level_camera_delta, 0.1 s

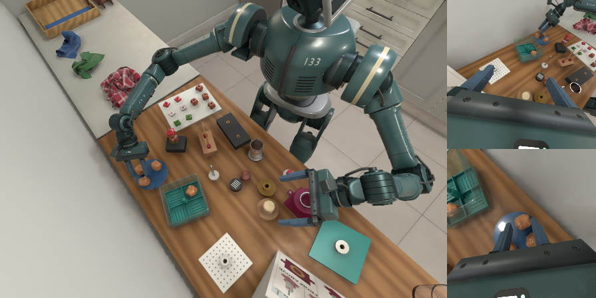R -378 797 343, 7 84 -54, -99 0 -13, 39. L 118 598 172, -83 56 6, 14 10 99, 110. Base. Camera 866, -6 88 48, 100 7 0

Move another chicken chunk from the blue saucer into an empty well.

R500503499500500500500 L500500500 B500500500
